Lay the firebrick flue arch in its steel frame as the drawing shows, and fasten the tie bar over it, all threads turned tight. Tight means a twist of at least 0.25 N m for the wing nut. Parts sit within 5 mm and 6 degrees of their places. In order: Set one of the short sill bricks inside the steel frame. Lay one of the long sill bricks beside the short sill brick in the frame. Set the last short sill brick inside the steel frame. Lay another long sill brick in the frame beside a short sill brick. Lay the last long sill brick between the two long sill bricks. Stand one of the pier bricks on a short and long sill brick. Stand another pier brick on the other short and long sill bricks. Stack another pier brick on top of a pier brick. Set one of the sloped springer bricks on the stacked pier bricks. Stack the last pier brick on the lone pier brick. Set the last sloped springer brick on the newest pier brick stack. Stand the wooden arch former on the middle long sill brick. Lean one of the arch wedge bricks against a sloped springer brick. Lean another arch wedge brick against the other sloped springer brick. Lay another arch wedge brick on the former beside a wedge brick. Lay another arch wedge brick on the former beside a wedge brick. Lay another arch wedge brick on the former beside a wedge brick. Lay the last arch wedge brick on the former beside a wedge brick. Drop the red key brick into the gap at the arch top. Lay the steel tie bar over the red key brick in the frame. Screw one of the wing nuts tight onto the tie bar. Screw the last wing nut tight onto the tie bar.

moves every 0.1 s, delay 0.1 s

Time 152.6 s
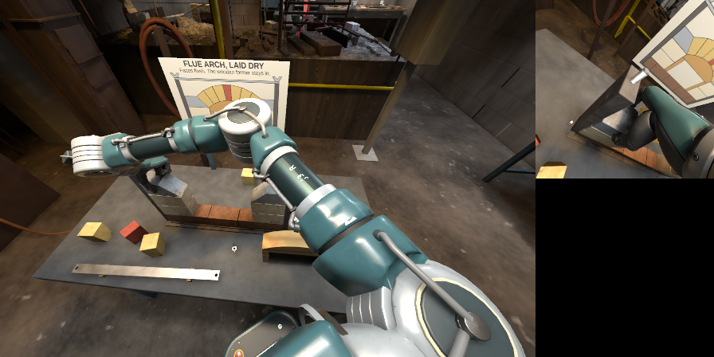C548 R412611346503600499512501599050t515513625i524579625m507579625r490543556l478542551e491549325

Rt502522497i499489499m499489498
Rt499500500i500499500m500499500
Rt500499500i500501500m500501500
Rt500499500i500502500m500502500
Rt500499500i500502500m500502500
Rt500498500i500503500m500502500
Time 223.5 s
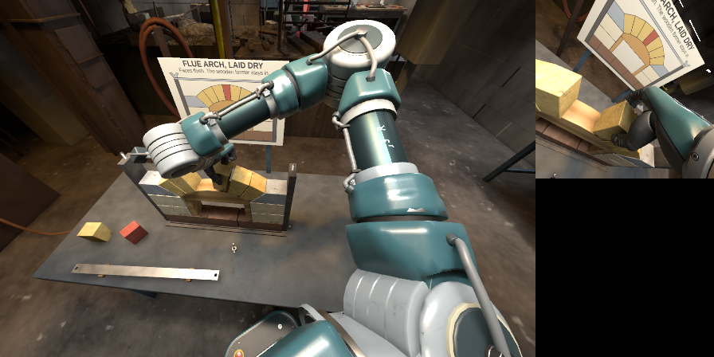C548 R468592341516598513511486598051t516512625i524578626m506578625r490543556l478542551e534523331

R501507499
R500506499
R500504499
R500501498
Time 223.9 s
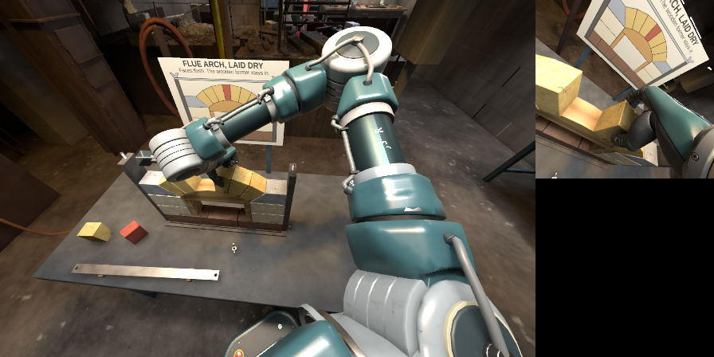C548 R469596341516598511512487598051t516512625i524578626m506578625r490543556l478542551e534525332

R500501498
Rt502542488
hold
Rt501532493i498484497m500486496
Rt501511499i499495499m500495499
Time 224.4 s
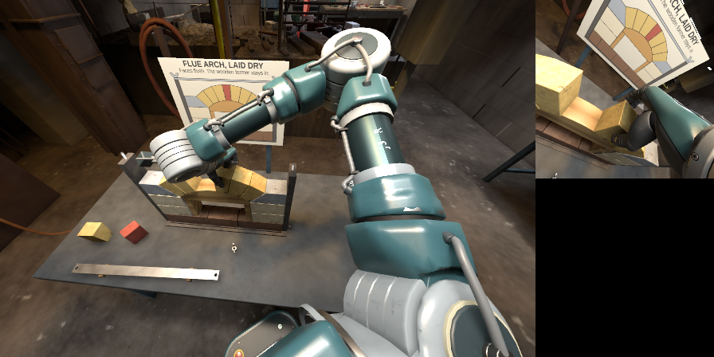C548 R469596341516598512512486598051t516512625i524578626m506578625r490543556l478542551e534525332

Rt501500500i500501500m500501500
R500500498t501499500i501501500
Rt500499500i500502500m500501500
Rt500498500i500502500m500502500
Rt500495500i500505500m500505500r500499501l500499501
R500498499t499492500i500510500m500511500r500499502l500500503
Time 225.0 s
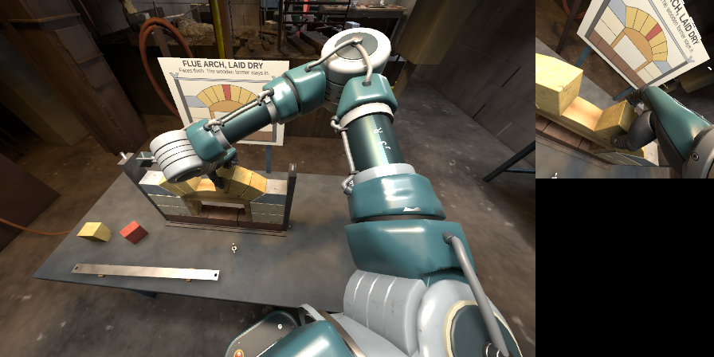C548 R469596340516598512512486598057t516509625i524581625m506581625r490543556l478542551e534525332

R500496499t499490500i500514500m500515500r500498506l500499504
R500487498500499500500i500509500m500510500r500499504l501498506
R498476498500497500500t499497500m500504500r500499507
R492465496500491500500r500499505l501500502e509481493
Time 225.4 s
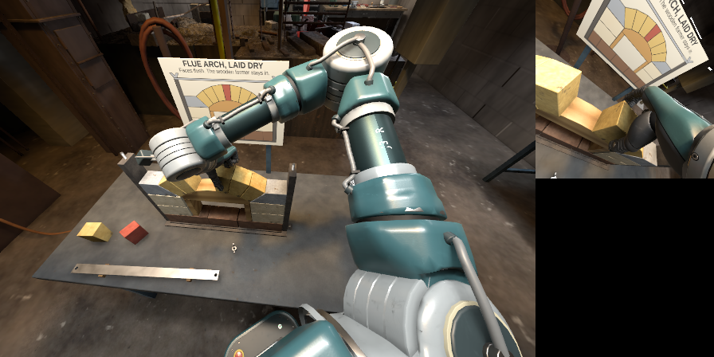C548 R469594340516598512511487598081t515499625i524594626m506595625r490541561l478541555e535524332

R485458495499485500500r500499503l500500502e509479491
R474463501498479499500r500500502e505486493
R465472509498477499500r500500501
R465480509499481499500
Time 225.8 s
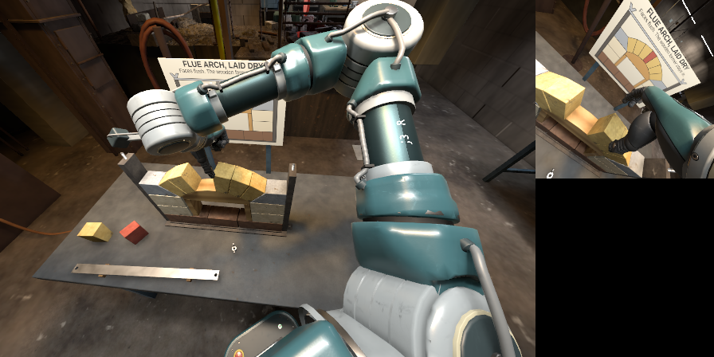C548 R463579341514598513491489599081t515498625i524595626m506595625r490540565l478540559e538517329

R472486505500487500500l501499501
R484492501
R495497499500498501500
hold
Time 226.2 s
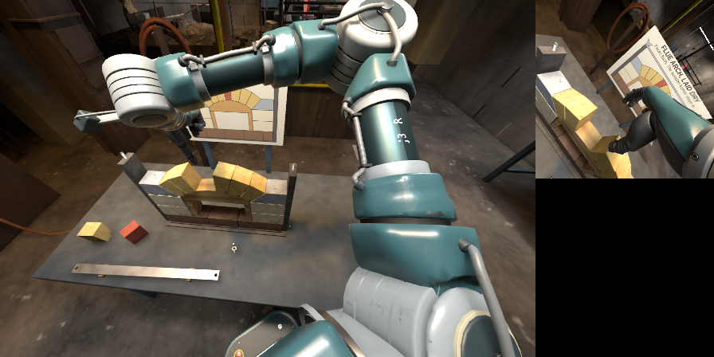C548 R451572344512598514471490595081t515498625i524595626m506595625r490540566l479539560e535516328

hold
hold
hold
R499500498 B500503500
B501511500
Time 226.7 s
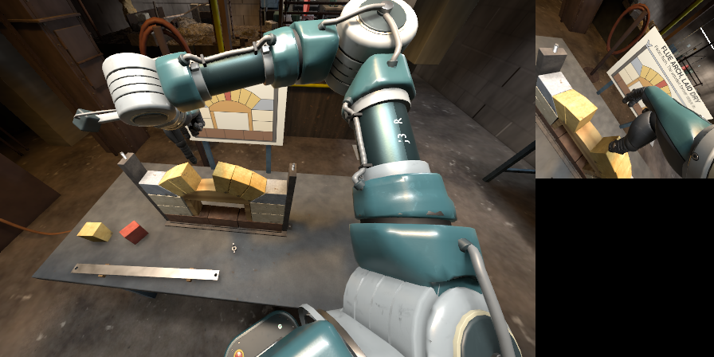C548 R451572344512598513471490595081t515498625i524595626m506595625r490540566l479539560e535516328

B501524499
B502537499
B502547500
B503555500
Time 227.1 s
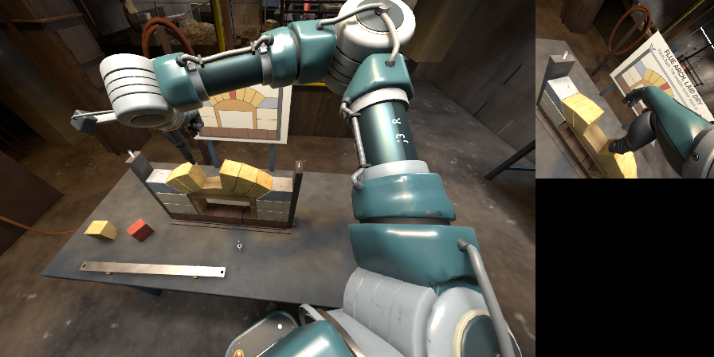C548 R450572343512598513471490595081t515498625i524595626m506595625r490540566l479539560e530516327

B503560500
B503563499
B503562499
B503560499
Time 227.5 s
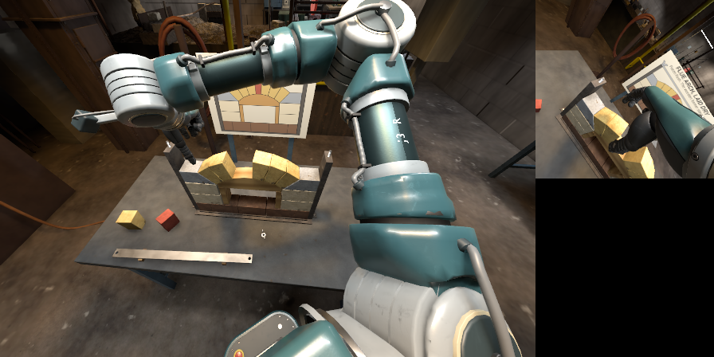C548 R451572343512598513471490595081t515498625i524595626m506595625r490540566l479539560e534516328

B503555500
B503548500
B502538500
B501526500
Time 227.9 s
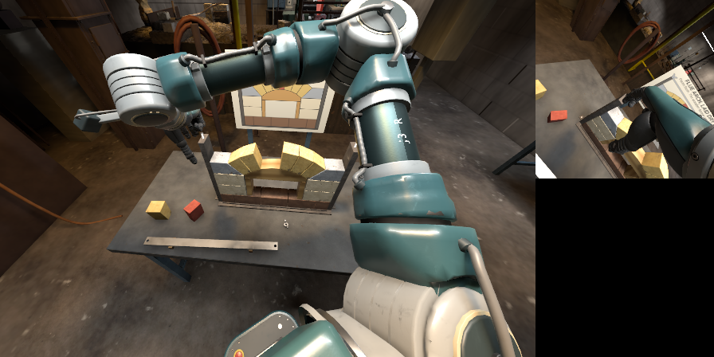C548 R451572344512598514471490595081t515498625i524595626m506595625r490540566l479539560e536516329

B501513500
R503499500500500500500
hold
hold
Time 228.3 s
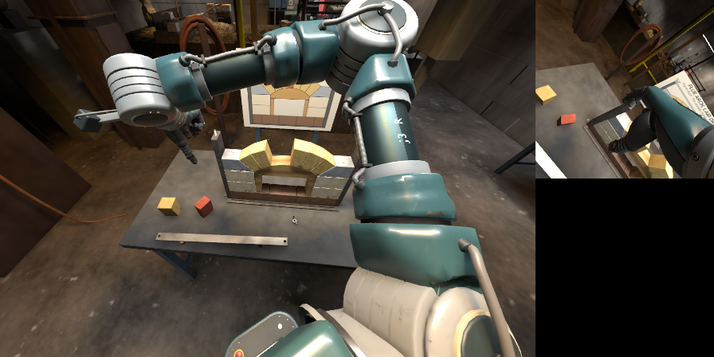C548 R451572344512598513471490595081t515498625i524595626m506595625r490540566l479539560e536516329

hold
hold
R492506499500496500500
R485513502500492499500
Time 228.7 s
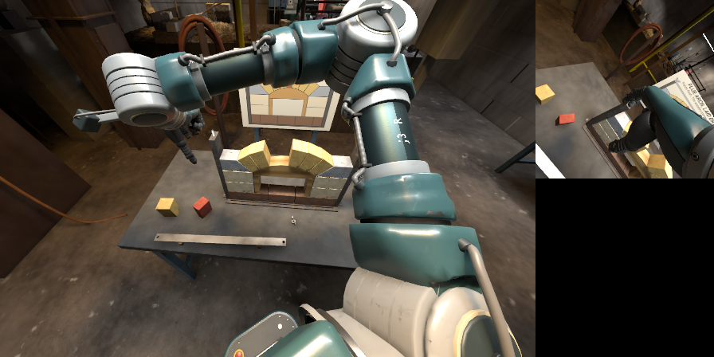C548 R451572344512598513471491595081t515498625i524595626m506595625r490540566l479539560e535516328

R478522504499487499500
R472528506499483499500
R468535508499479499500
R464538509499476499500e485526508
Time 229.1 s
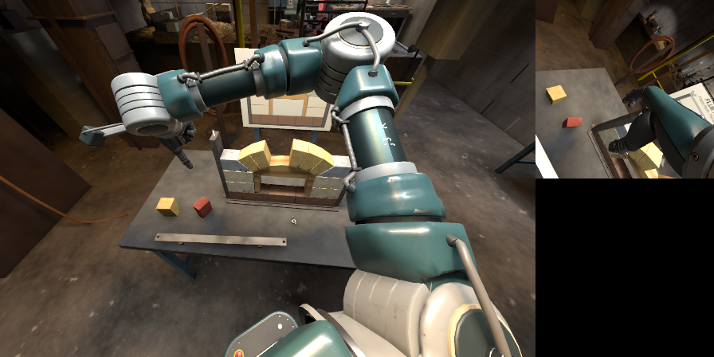C548 R442581346511598514454493589081t515498625i524595626m506595625r490540566l479539560e531522331

R462541509499474499500e482525506
R461541509499474499500
R462543507500474499500
R464544505500474499500
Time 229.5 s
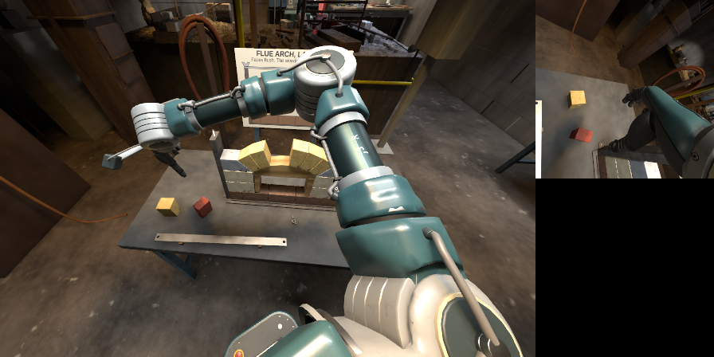C548 R427598350509599515425497567081t515498625i524595626m506595625r490540566l479539560e523533333

R465546503500474498500
R466548502500475499500e472534497
R467550499500477499500
R469550498501479499500
